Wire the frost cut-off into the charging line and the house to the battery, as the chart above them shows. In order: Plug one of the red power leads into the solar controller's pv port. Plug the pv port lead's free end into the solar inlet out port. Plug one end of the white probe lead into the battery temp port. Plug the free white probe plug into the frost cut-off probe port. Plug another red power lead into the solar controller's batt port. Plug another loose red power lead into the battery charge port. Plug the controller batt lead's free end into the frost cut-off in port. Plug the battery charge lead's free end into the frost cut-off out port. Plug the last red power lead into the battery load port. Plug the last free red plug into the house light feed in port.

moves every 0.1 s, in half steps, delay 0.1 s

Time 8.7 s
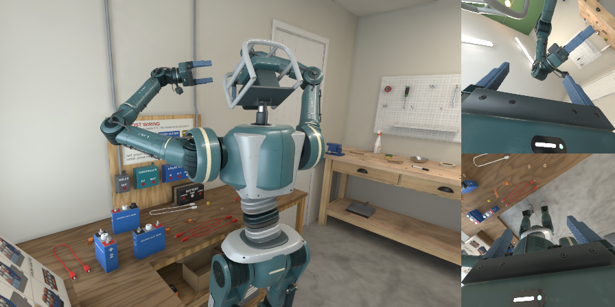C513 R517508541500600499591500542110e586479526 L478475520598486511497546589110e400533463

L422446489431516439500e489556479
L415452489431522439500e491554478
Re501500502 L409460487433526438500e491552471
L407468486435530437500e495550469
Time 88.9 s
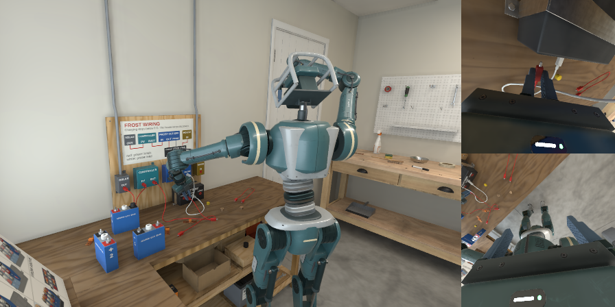C513 R580508590500600499597500526110e645479563 L439649589525590535566458562013e445569505

hold
L493508504
L486516507
L485516510501500502500
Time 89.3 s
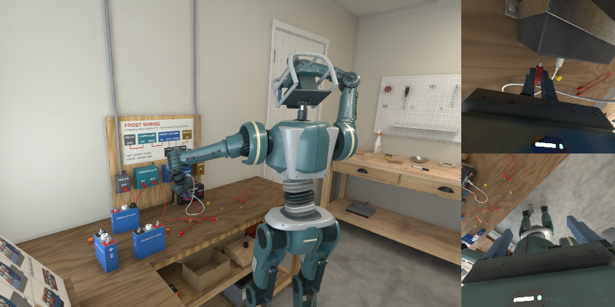C513 R580508590500600499597500526110e645479563 L439650590525590535566458562013e445569505

L484512513
L483506516
L485502515
L486500516
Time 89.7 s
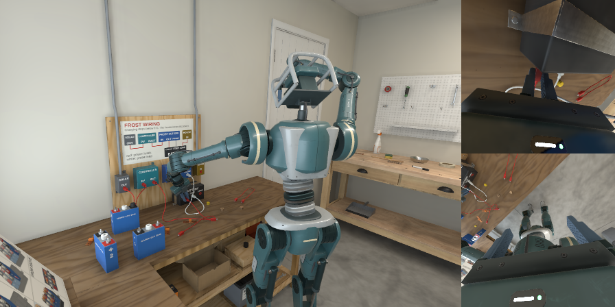C513 R580508590500600499597500526110e645479563 L435653592524590535567458562013e446572509

L484500517
L483500518504498503500
L483500518
hold
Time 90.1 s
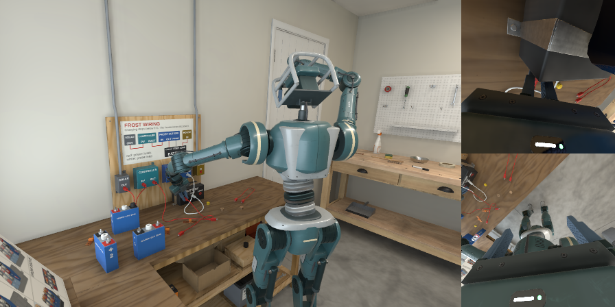C513 R581508590500600499597500526110e645479563 L434653594525591534567458561013e447574512

hold
hold
L492500506
L500502500
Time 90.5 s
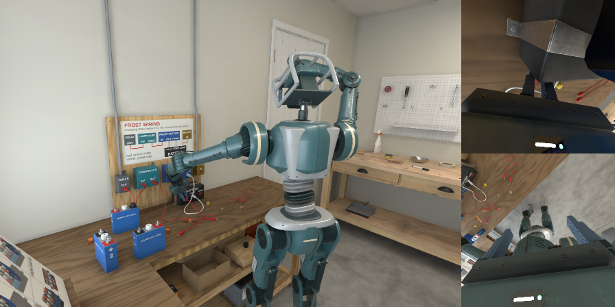C513 R581508590500600499597501526110e645479563 L434653594525591534567458561013e447574513

L501502497
hold
hold
hold
hold
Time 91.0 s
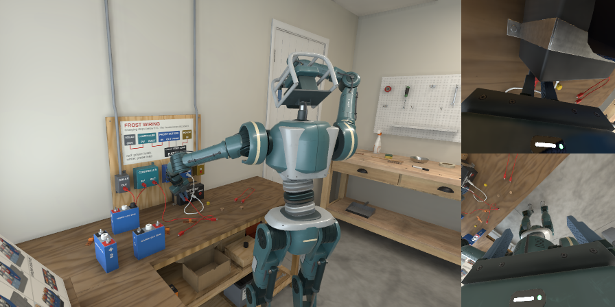C513 R580508590500600499597500525110e645479563 L434653594524590536567458561013e447573511

L501500497499500498518
hold
hold
hold
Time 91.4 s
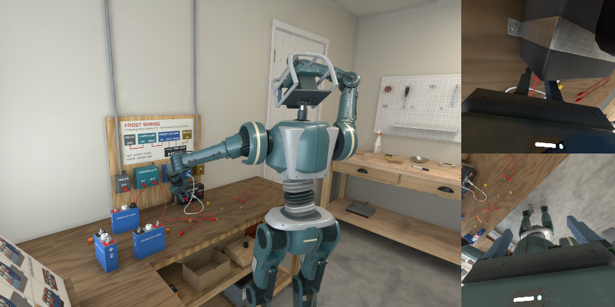C513 R580508590500600499597500526110e645479563 L434653594524590536567458561031e447573511

hold
hold
L498490496500500500493
L496476488499504503500
L499458476500514504500
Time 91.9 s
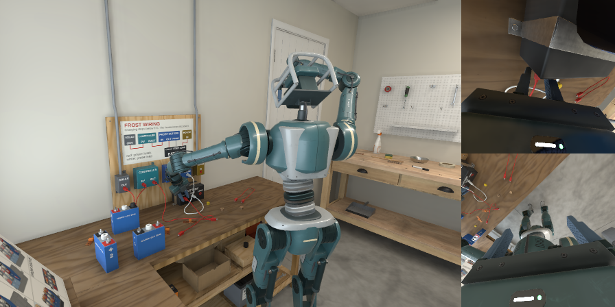C513 R580508590500600499597500526110e645479563 L434651593524590536567458561024e446573510

L506446465499526507500
L521446455500542509500
L534454448501554511500
L544468447502562512500
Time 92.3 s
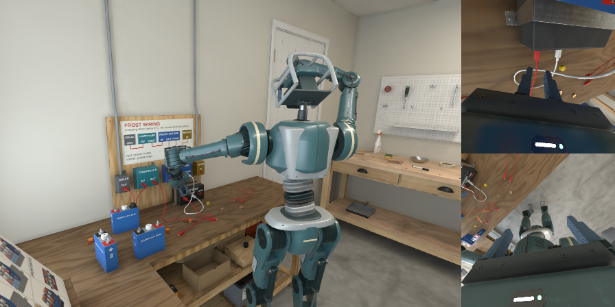C513 R580508590500600499597500526110e645479563 L437640585526592529583463542024e444566503

L552478448503564514500
L559488449505564513500
L561494449508564511500
L563496448510566511500
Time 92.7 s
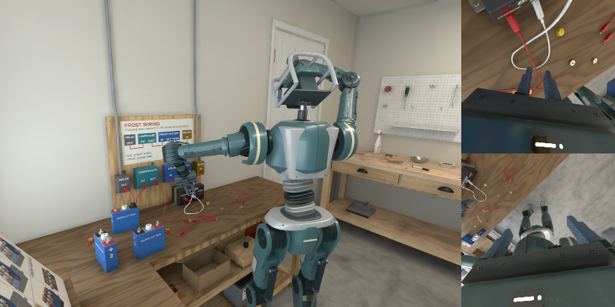C513 R580508590500600499597500526110e645479563 L449636573528594519596473497024e442559494

L564498450510564511500
L563500453511564508500
L562502454513564507500
L557508458514564504500
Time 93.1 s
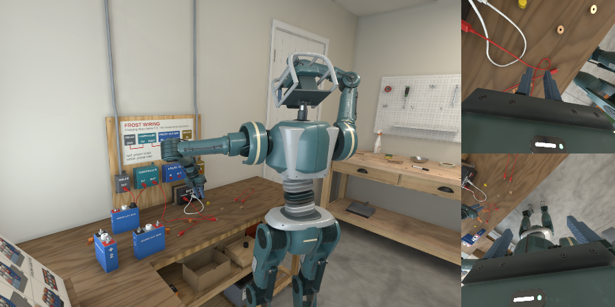C513 R580508590500600499597500526110e645479563 L463636563528595513584482449024e442554488

L552516461514564501500
L546526467516564501500
L540534470515564499500
L533542476514562497500
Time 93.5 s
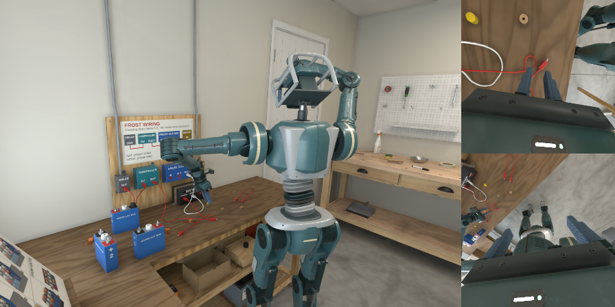C513 R580508590500600499597500526110e645479563 L474640555531595509550492414024e443552486

L525546482514556497500
L517540489510542497500
L509528495505528497500
L504514495502514499500
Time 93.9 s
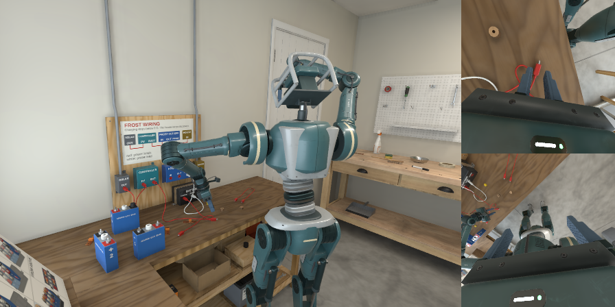C513 R580508590500600499597500526110e645479563 L479649551535594505517499401024e443557488

hold
L500500500
hold
L498502501
L499516503
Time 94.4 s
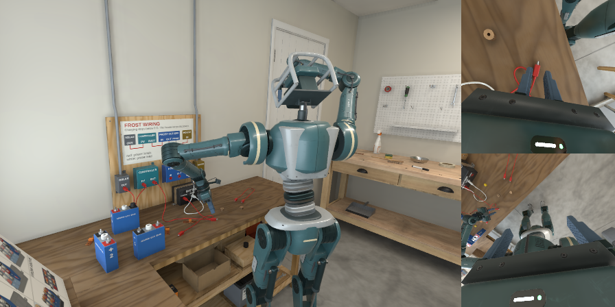C513 R580508590500600499597500526110e645479563 L479651551536593504511500401024e443559489

L501532502e500514513
L501540502e500516518
L499540503
L498532501
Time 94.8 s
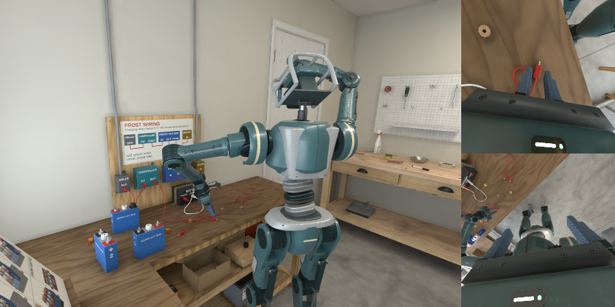C513 R580508590500600499597500526110e645479563 L479656551536593504511500401024e443561491

L500520500
L500508500
hold
hold
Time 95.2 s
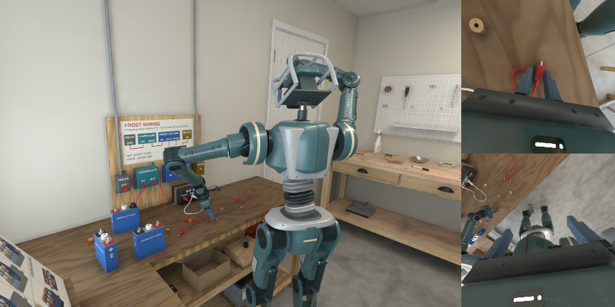C513 R580508590500600499597500526110e645479563 L479661551535593504511500401024e443564493

L500500500500500500476
hold
hold
hold
hold
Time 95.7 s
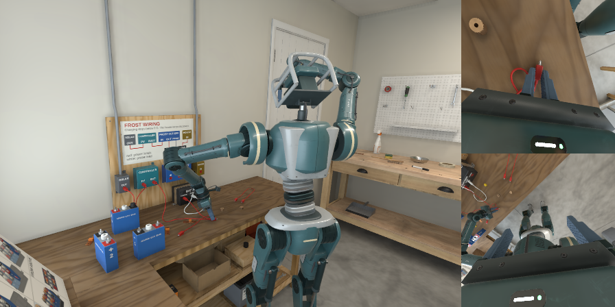C513 R580508590500600499597500526110e645479563 L479661551535593504511500401013e443564493

hold
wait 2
L498488501500498500500
L494472506500492500500
L484454513500476500500
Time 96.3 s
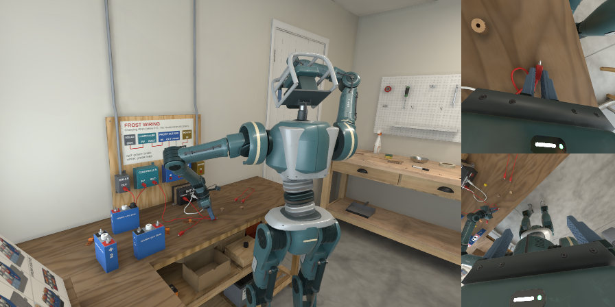C513 R580508590500600499597500526110e645479563 L479660552535593504513500401013e443563493

L472442519500460500500
L460438528500444500500
L449438536500434500500
L442442540500428500500
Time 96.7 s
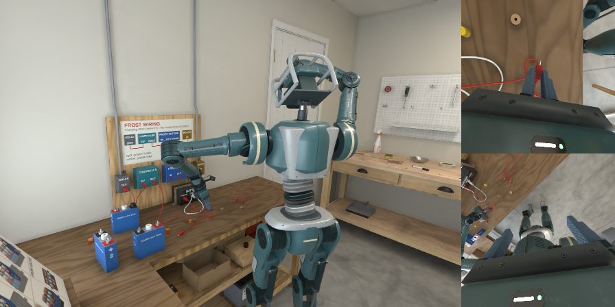C513 R580508590500600499597500526110e645479563 L472647557532593516546500411013e443555487

L439448543500428500500
L432452547498428501500
L424454549498428501500
L420458554500426500500
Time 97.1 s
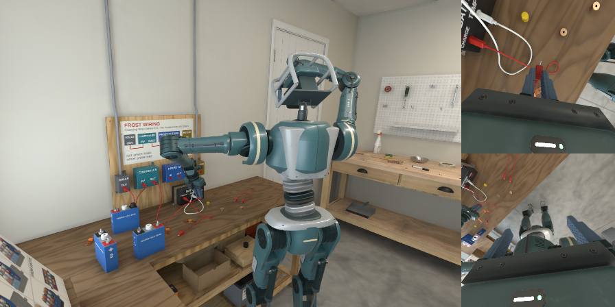C513 R580508590500600499597500526110e645479563 L457635566519593530585500448013e443550484

L416460556501426502500
L415462554499426503500
L414460552498426501500
L422456541500428500500
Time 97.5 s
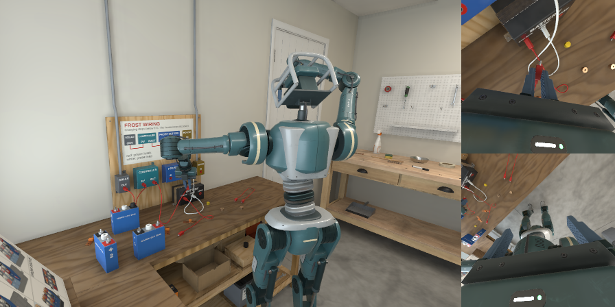C513 R580508590500600499597500526110e645479563 L439626578500593536600500501013e442551486

L431456532501428502500
L442468526499430503500
L453484523498436501500
L468500517500450500500
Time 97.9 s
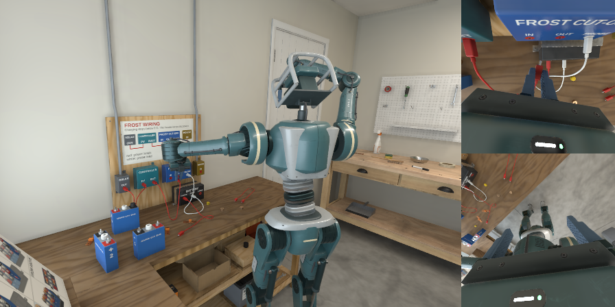C513 R580508590500600499597500526110e645479563 L426618584483593532589500546013e442556493

L480506513501468502500
L489506506501486502500
L498502501500496500500
hold
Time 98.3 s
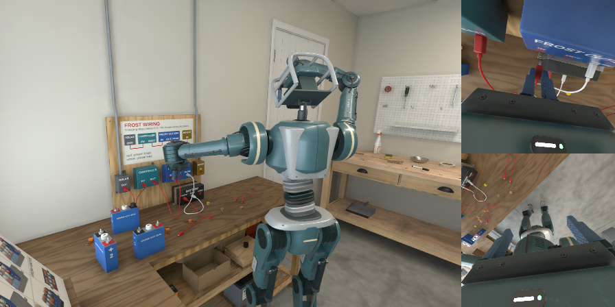C513 R580508590500600499597500526110e645479563 L421619587475593526573500568013e442559499

hold
L501500502
hold
L500500500
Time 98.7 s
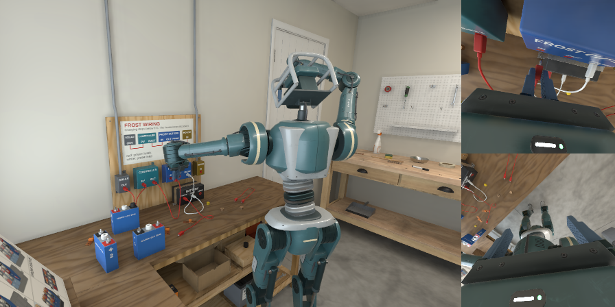C513 R580508590500600499597500526110e645479563 L421619587476593526573500568013e442559499

hold
hold
hold
hold
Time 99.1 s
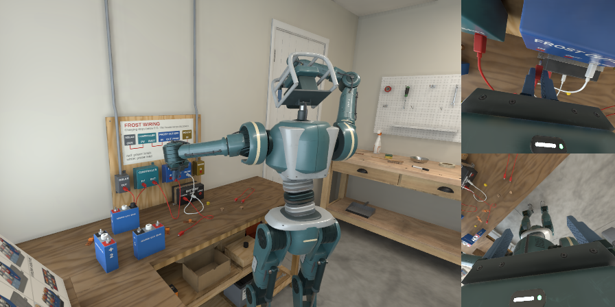C513 R580508590500600499597500526110e645479563 L421619587476593526573500568013e442559499

hold
L490500503
L480498509e499498512
L479498516
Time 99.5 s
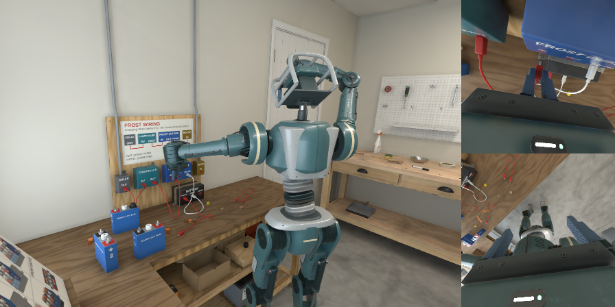C513 R580508590500600499597500526110e645479563 L419619587476593526573500568013e442559499

L483498518
L484500517
L484500517
L483498518501498502500
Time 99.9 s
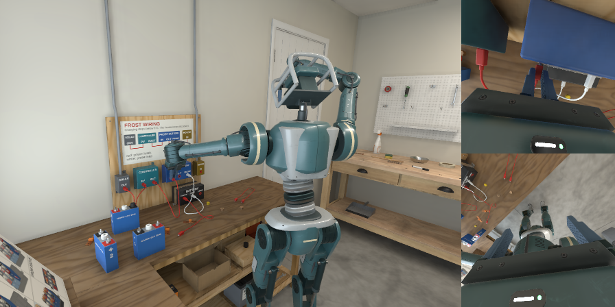C513 R580508590500600499597500526110e645479563 L416619590476594525573500568013e442560503

L483498518
hold
L485498515
hold
hold
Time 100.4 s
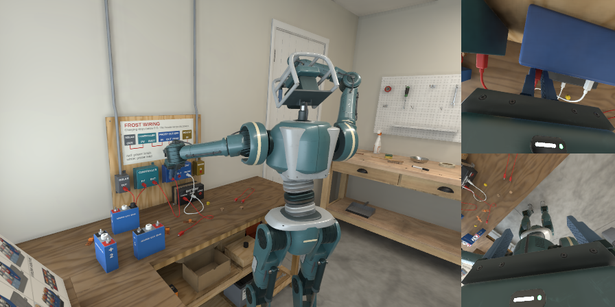C513 R581508589500600499597501526110e645479563 L415619591477594523573501568013e443561506

L494500506
L502502499
L504502498504500503500
hold
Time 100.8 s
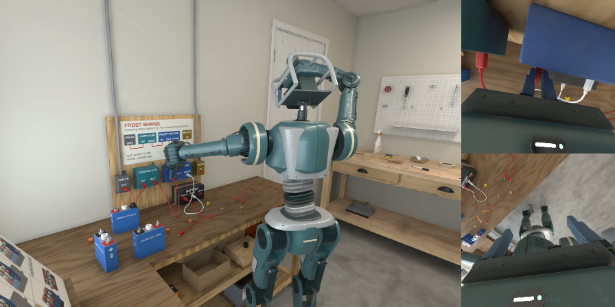C513 R580508590500600499597500525110e645479563 L415619591475593525573501569013e443561504

hold
hold
L502500499499500498518
hold
hold
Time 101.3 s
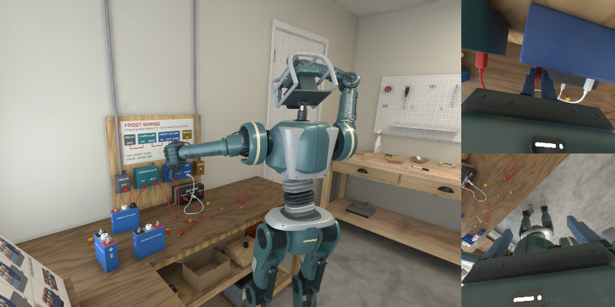C513 R580508590500600499597500526110e645479563 L415619591475593526573500569013e443561504

hold
hold
L500500500
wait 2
L504490495500500500506
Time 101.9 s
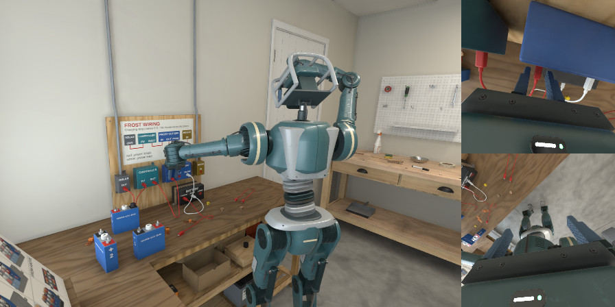C513 R580508590500600499597500526110e645479563 L416619591476594525573500569031e443561504

L509478486500496500500
L514476467501486502500
L522482448501476502500
L528502424500462500500
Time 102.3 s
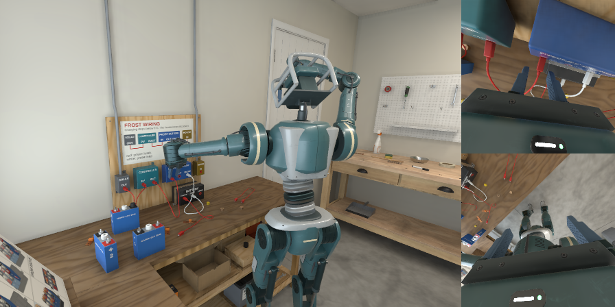C513 R580508590500600499597500526110e645479563 L418615587474593525569500572037e442558500

L529522410499452498500
L531534404499448498500
L533538404500448500500
L533538404500446500500
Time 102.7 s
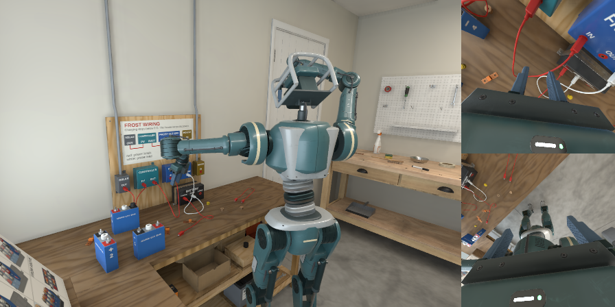C513 R580508590500600499597500526110e645479563 L425620566467593513538500593037e442552488

L533538404500444500500
L533538404500446500500
L534538403499446498500
L534540405499446498500
